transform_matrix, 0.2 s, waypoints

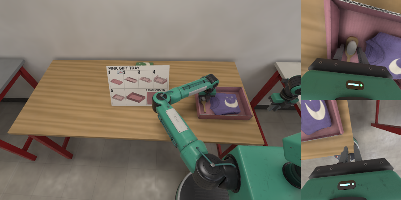R 450 -200 986, 0 0 -100, -1 -100 0, 19. L 623 123 817, -1 0 -100, 1 -100 0, 44. Base. Camera -64 441 1777, 58 6 -81, 5 -100 -4
right matrix: 1.000 -0.007 -0.001 0.450 -0.007 -1.000 0.000 -0.200 -0.001 0.000 -1.000 0.986; gripper: 0.019
left matrix: 1.000 0.007 -0.005 0.623 0.008 -1.000 0.002 0.123 -0.005 -0.002 -1.000 0.817; gripper: 0.044
base: 0.000 0.000 0.000

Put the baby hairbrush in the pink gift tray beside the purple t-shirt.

right matrix: 1.000 -0.007 -0.001 0.450 -0.007 -1.000 0.001 -0.200 -0.001 -0.001 -1.000 0.986
left matrix: 1.000 0.007 -0.005 0.622 0.008 -1.000 0.001 0.123 -0.005 -0.001 -1.000 0.824; gripper: 0.050
